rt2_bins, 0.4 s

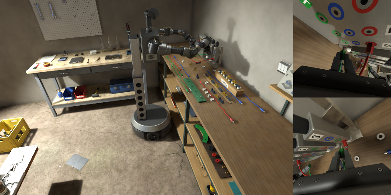R 742 37 1040, 50 39 -77, -7 -87 -49, 16. L 721 417 991, 57 -55 -61, 19 -64 75, 14. Base. Camera -88 -1855 1797, 2 83 -56, 99 -8 -7

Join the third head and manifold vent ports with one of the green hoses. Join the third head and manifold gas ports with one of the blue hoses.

0 134 138 114 128 130 129 255 136 115 115 127 130 126 255 128 128 128
